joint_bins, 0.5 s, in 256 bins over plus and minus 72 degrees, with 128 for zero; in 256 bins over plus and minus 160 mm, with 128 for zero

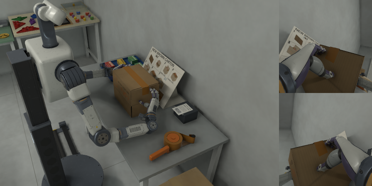R joints 6 18 -1 73 140 -66 -59, 527 -176 168, 12 99 1, 75 -9 66, 91, tips 15 -7 124, 21 96 126, 4 100 124, -13 98 122, -28 98 106. L joints 20 12 -1 56 129 -78 -52, 559 135 161, -10 -100 0, -78 7 -62, 86, tips 15 4 124, 21 -97 127, 5 -97 124, -13 -98 122, -28 -98 106. Torso joints 743. Base. Camera -227 -1250 1154, 44 67 -59, 84 -55 0

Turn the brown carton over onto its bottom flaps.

123 133 126 143 126 142 145 158 128 137 130 127 124 129 128 126 128 128 128 128 128 128 128 122 132 126 146 126 141 147 226 127 127 129 128 131 127 127 128 129 128 128 128 128 128 128 128 128 128 128
